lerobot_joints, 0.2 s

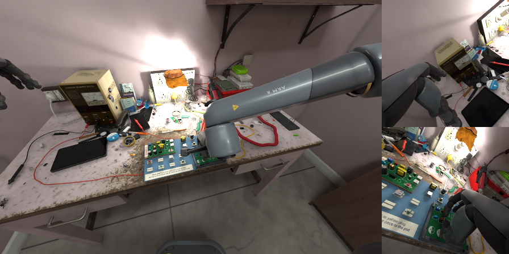R joints 121 61 -110 130 -113 58 -81, 431 -47 47, 1 2 -100, 100 6 2, 0, tips 17 34 107, 25 56 109, 6 45 63, -14 43 56. L joints -15 93 49 109 87 -88 28, 468 500 283, -1 0 -100, -98 -20 1, 96, tips 17 13 122, 29 -106 123, 6 -107 125, -18 -107 121. Torso joints 464. Base. Head 0 43. Camera 133 0 464, 73 0 -68, 0 -100 0
{"right_j1.pos": 120.9, "right_j2.pos": 60.9, "right_j3.pos": -110.3, "right_j4.pos": 130.1, "right_j5.pos": -112.7, "right_j6.pos": 58.1, "right_j7.pos": -80.6, "right_grip.pos": 0, "right_thumb_x.pos": 16.7, "right_thumb_y.pos": 34.0, "right_thumb_z.pos": 107.3, "right_index_x.pos": 24.7, "right_index_y.pos": 55.9, "right_index_z.pos": 108.8, "right_middle_x.pos": 5.6, "right_middle_y.pos": 44.7, "right_middle_z.pos": 63.1, "right_ring_x.pos": -13.6, "right_ring_y.pos": 43.3, "right_ring_z.pos": 56.0, "left_j1.pos": -15.4, "left_j2.pos": 93.0, "left_j3.pos": 48.6, "left_j4.pos": 108.8, "left_j5.pos": 87.4, "left_j6.pos": -88.3, "left_j7.pos": 27.5, "left_grip.pos": 100, "left_thumb_x.pos": 16.9, "left_thumb_y.pos": 12.7, "left_thumb_z.pos": 121.9, "left_index_x.pos": 29.1, "left_index_y.pos": -106.0, "left_index_z.pos": 123.5, "left_middle_x.pos": 5.6, "left_middle_y.pos": -106.9, "left_middle_z.pos": 124.6, "left_ring_x.pos": -18.0, "left_ring_y.pos": -107.0, "left_ring_z.pos": 121.0, "t1.pos": 464.0, "forward.pos": 0.0, "left.pos": 0.0, "turn_left.pos": 0.0, "pan.pos": 0.0, "tilt.pos": 43.0}

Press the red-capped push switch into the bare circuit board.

{"right_j1.pos": 121.1, "right_j2.pos": 60.9, "right_j3.pos": -110.1, "right_j4.pos": 130.0, "right_j5.pos": -112.2, "right_j6.pos": 58.4, "right_j7.pos": -80.7, "right_grip.pos": 4, "right_thumb_x.pos": 16.7, "right_thumb_y.pos": 32.3, "right_thumb_z.pos": 107.2, "right_index_x.pos": 24.7, "right_index_y.pos": 59.9, "right_index_z.pos": 108.8, "right_middle_x.pos": 5.6, "right_middle_y.pos": 44.3, "right_middle_z.pos": 68.7, "right_ring_x.pos": -13.6, "right_ring_y.pos": 42.3, "right_ring_z.pos": 61.0, "left_j1.pos": -15.4, "left_j2.pos": 93.0, "left_j3.pos": 48.6, "left_j4.pos": 108.8, "left_j5.pos": 87.4, "left_j6.pos": -88.3, "left_j7.pos": 27.5, "left_grip.pos": 100, "left_thumb_x.pos": 16.9, "left_thumb_y.pos": 12.7, "left_thumb_z.pos": 121.9, "left_index_x.pos": 29.1, "left_index_y.pos": -106.0, "left_index_z.pos": 123.5, "left_middle_x.pos": 5.6, "left_middle_y.pos": -106.9, "left_middle_z.pos": 124.6, "left_ring_x.pos": -18.0, "left_ring_y.pos": -107.0, "left_ring_z.pos": 121.0, "t1.pos": 464.1, "forward.pos": 0.0, "left.pos": 0.0, "turn_left.pos": 0.0, "pan.pos": 0.0, "tilt.pos": 43.0}
